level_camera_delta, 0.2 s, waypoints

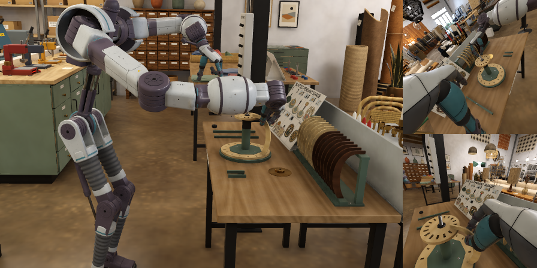R 281 439 1680, -28 84 47, 69 -17 71, 5, tips 21 45 153, 29 71 154, 4 69 157. L 55 316 2000, 0 100 1, -83 -1 55, 86, tips 21 14 152, 22 -130 153, 9 -54 93. Base. Camera 1437, 1 29 96, 100 -2 0

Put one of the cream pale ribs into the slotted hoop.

R500499500500500500510t500496500i502505500m501507498 L500500500500500500499t500500500i500500500m500500500 B500500500
